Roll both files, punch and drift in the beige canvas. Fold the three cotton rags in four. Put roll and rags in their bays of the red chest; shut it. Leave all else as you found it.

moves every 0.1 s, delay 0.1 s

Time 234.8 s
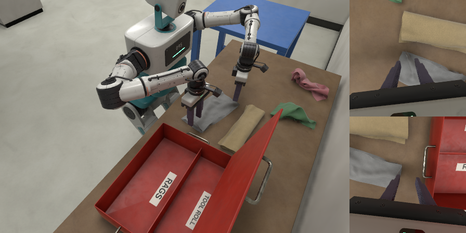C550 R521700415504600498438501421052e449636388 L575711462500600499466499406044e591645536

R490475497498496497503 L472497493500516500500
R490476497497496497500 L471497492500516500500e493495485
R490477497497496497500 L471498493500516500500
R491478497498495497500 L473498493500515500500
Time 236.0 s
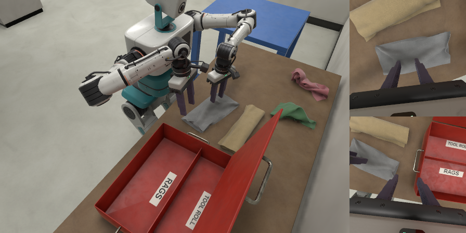C550 R513680412515598491451500413059e436635390 L551709456500600499422500437044e585643523

L495515494500498500500
L493520493500497500500e497506491
L493522493500497500500e496506490
L494520494500497500500
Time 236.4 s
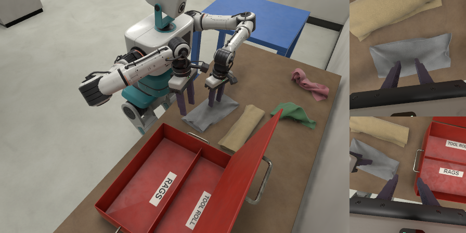C550 R513680412515598491451500413059e436634390 L548716453500600500424500435044e584646520

L496518495
L498514498500499500500
L500512500
L500510500
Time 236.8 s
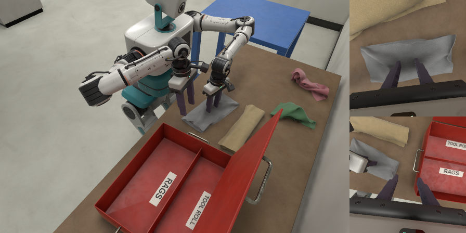C550 R513680412515598491451500413059e436634390 L547723452500600500426500433044e583649517

L500508500
L500507500
L500506500
hold
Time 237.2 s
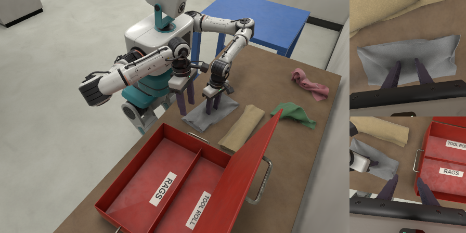C550 R513680412515598491451500413059e436634390 L547727452500600500426500433044e584651517

L500501500500500500497
L500501500500500500490
L500501500500500500490
L500501500500500500490
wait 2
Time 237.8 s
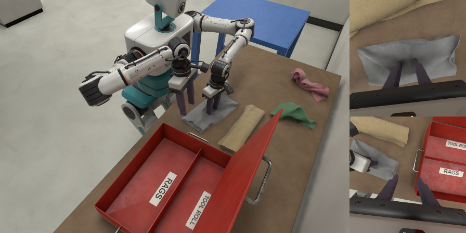C550 R513680412515598491451500413059e436634390 L547727452500600500426500433034e584652517

hold
L500501500500500500497
hold
hold
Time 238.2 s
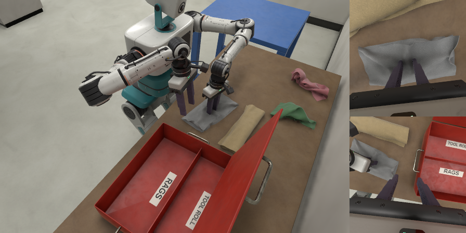C550 R513680412515598491451500413059e436635390 L547727452500600500426500433031e584652517

hold
L500501500500500500494
hold
hold
hold
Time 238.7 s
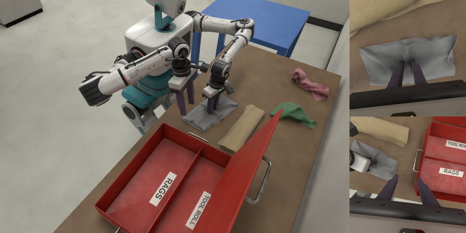C550 R513680412515598491451500413059e436635390 L547727452500600500426500433025e584652517

L500501500500500500496
hold
hold
hold
L500501500500500500493
